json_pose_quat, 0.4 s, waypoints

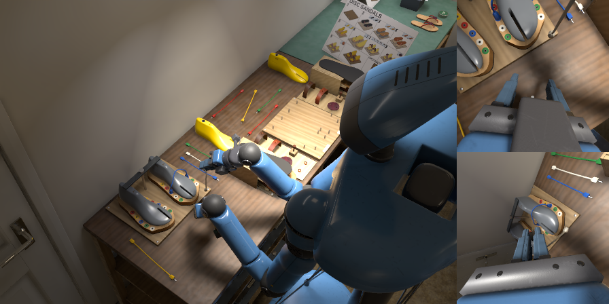R 573 40 1030, 74 17 -65, -47 -56 -69, 11. L 503 130 898, 42 -27 -87, -65 -75 -8, 60. Base. Camera -126 833 2285, 40 -53 -75, -80 -60 0
{"right": {"position": [0.573, 0.040, 1.030], "rotation": [0.262, -0.818, 0.392, -0.330], "gripper": 0.011}, "left": {"position": [0.503, 0.130, 0.898], "rotation": [0.055, 0.902, -0.347, 0.252], "gripper": 0.060}, "base": [0.000, 0.000, 0.000]}

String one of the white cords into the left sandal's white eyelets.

{"right": {"position": [0.563, 0.054, 1.020], "rotation": [0.283, -0.816, 0.377, -0.334], "gripper": 0.000}, "left": {"position": [0.502, 0.116, 0.886], "rotation": [0.078, 0.918, -0.312, 0.233]}}
